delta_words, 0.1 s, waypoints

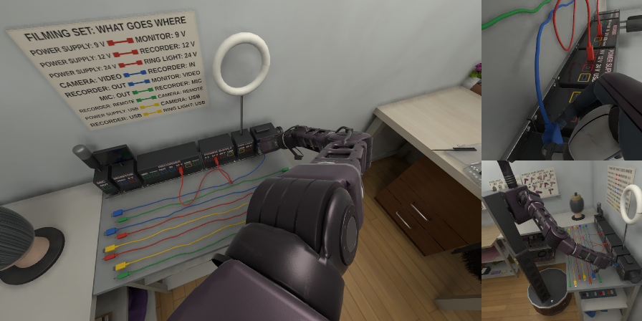R 97 638 556, -20 79 58, -95 -1 -32, 7, tips 12 25 104, 14 52 105, 5 38 53, -8 36 47, -19 35 43. Base. Head -59 52. Camera 697, 0 79 61, 100 0 0

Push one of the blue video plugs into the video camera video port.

R up 1 away 5 close 7t503528488i504473486m500500501r500500500l500500501 B500499500 E503500
